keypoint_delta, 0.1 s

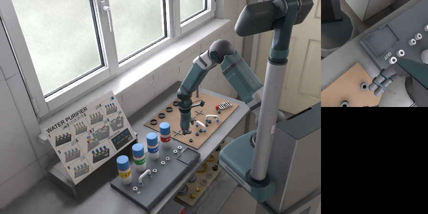R 99 1062 1317, 31 80 51, -41 60 -69, 32, tips 15 23 124, 21 70 125, 5 70 125. Base. Camera 1166, -4 57 82, 100 6 0

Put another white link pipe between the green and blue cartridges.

R519501549529497482512503486t500500500m500500500 B500500500
